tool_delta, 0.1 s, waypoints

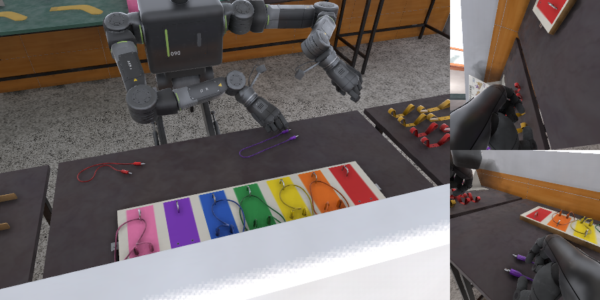R 183 719 965, 51 85 13, 51 -17 -85, 13, tips 17 27 106, 17 67 108, 6 44 74, -10 41 66, -21 39 60. L 420 642 1029, 48 83 28, -50 0 86, 13, tips 18 -27 106, 18 -67 108, 7 -43 74, -10 -40 66, -21 -40 60. Base. Camera 748, -1 65 76, 100 1 0

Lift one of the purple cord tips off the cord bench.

R504505519500500500496t500502500i500498500m500499500r500500499l500500500 L500500501500500500499t500500500i500501500m500500500r500500500l500500500 B500500500
